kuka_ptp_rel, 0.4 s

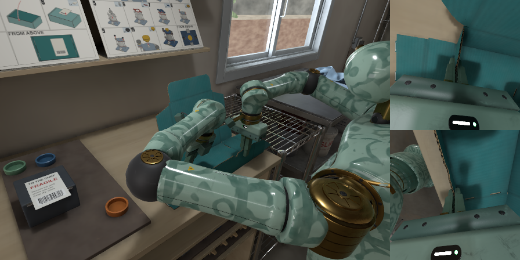R joints 117 15 -92 103 -113 107 -38, 455 -9 59, -1 0 -100, 100 3 -1, 3. L joints 110 41 -90 114 108 -103 106, 551 163 46, 34 1 -94, 2 -100 0, 3. Torso joints 195. Base. Camera 56 618 521, 64 -61 -47, -67 -74 5

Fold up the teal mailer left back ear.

R: PTP_REL {A1 0.00, A2 0.02, A3 0.02, A4 0.08, A5 -0.01, A6 0.00, A7 0.06}
R: GRIP(0.0)
L: PTP_REL {A1 -0.06, A2 0.08, A3 0.01, A4 0.16, A5 -0.16, A6 0.07, A7 0.07}
L: GRIP(4.1)
